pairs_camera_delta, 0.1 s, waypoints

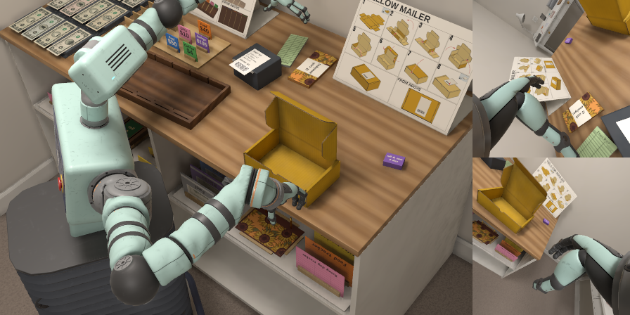R 108 122 1491, 8 69 72, 75 -51 41, 56, tips 13 5 104, 18 74 105, 3 73 105. L 151 -428 2050, 16 56 81, -85 -33 41, 81, tips 13 31 89, 17 -110 90, 3 -111 91. Base. Camera 2230, -8 -69 -72

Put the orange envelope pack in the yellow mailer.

R: position x=+1 y=+1 z=+0 rotation rx=-0.4 ry=-0.5 rz=-0.2 grip=+1 thumb thumb_x=+0 thumb_y=+0 thumb_z=+0 index index_x=+0 index_y=-1 index_z=+0 middle middle_x=+0 middle_y=+0 middle_z=+0 | L: position x=+1 y=+0 z=+0 rotation rx=+0.2 ry=-0.3 rz=-0.6 thumb thumb_x=-1 thumb_y=+0 thumb_z=+0 index index_x=+0 index_y=+0 index_z=+0 middle middle_x=+0 middle_y=+0 middle_z=+0 | base forward=-5 left=+21 turn_left=-2.2
